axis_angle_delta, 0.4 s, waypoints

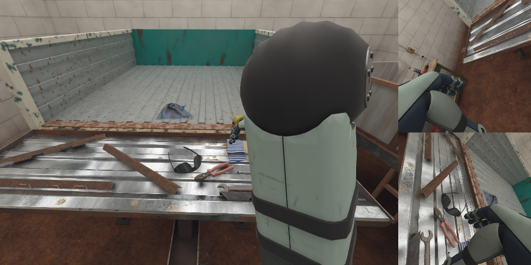R 330 -438 236, 0 0 -100, 100 0 0, 81, tips 13 -10 103, 18 89 104, 3 90 105, -11 90 102. L 509 324 312, 0 0 -100, -100 0 0, 81, tips 13 10 103, 18 -89 104, 3 -89 105, -11 -90 102. Camera 119 -62 539, 62 -58 -52, -68 -73 0

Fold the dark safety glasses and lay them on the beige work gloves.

right position: 1.8 0.4 -1.0; gripper: 7.7; thumb: 0.0 0.7 0.1; index: 0.0 -0.7 0.1; middle: 0.0 -0.7 0.0; ring: 0.0 -0.7 0.0
